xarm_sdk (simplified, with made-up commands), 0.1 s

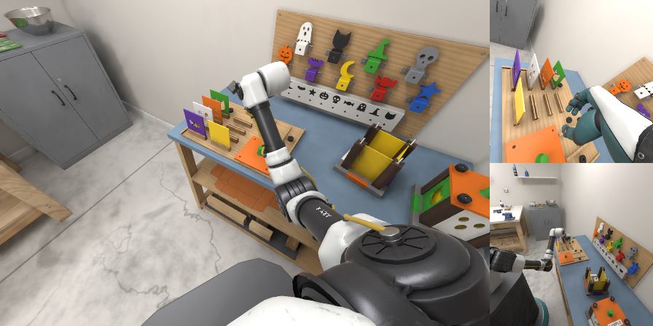R 597 -356 202, 11 -1 -99, 96 -25 11, 26, tips 15 26 124, 23 67 125, 6 68 125, -10 40 66, -21 39 59. Base. Head -29 49. Camera 79 -41 642, 55 -31 -77, -48 -88 2
arm.set_servo_cartesian([597.1, -356.3, 202.2, 173.5, -1.0, 75.8])
arm.set_gripper_position(233)
arm.move_thumb(14.7, 26.3, 124.0)
arm.move_index(23.2, 67.3, 125.1)
arm.move_middle(5.8, 67.8, 124.8)
arm.move_ring(-9.9, 40.2, 65.8)
arm.move_little(-21.3, 38.9, 59.4)
base.move(0.0, 0.0, 0.0)
head.move(-28.6, 48.8)

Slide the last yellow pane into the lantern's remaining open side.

arm.set_servo_cartesian([609.4, -332.8, 198.5, 174.3, -0.6, 65.8])
arm.set_gripper_position(234)
arm.move_thumb(14.7, 26.4, 124.0)
arm.move_index(23.3, 67.9, 125.1)
arm.move_middle(5.8, 68.6, 124.8)
arm.move_ring(-10.0, 40.3, 65.9)
arm.move_little(-20.9, 38.8, 58.8)
base.move(0.0, 0.1, 0.0)
head.move(-28.7, 48.6)
